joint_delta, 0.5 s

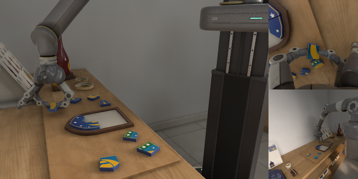R joints 51 76 6 61 -22 49 -6, 529 -511 53, 2 -2 -100, 65 -76 3, 34, tips 0 -30 158, 30 121 160, 0 27 160, -30 121 160. Torso joints 901. Camera 904 282 387, -70 -64 -31, -68 74 -1

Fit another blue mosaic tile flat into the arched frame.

R429388444739607354786485t500503499i500500500m500494497r500500500
